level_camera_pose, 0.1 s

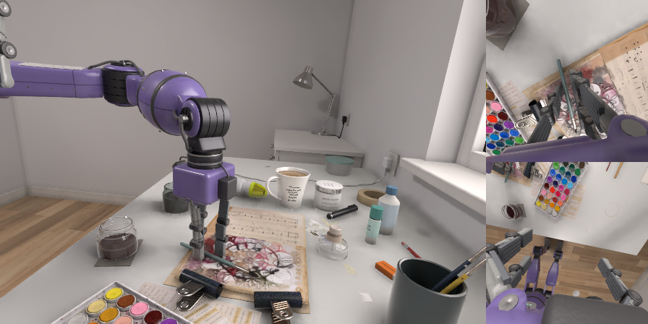R -266 8 191, 0 100 0, -13 0 -99, 128. L -61 295 457, 1 100 0, 51 0 86, 22. Camera 324, 1 26 97, 100 -5 0
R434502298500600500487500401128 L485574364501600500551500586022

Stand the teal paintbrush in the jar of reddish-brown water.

L484575364500600499551501586016
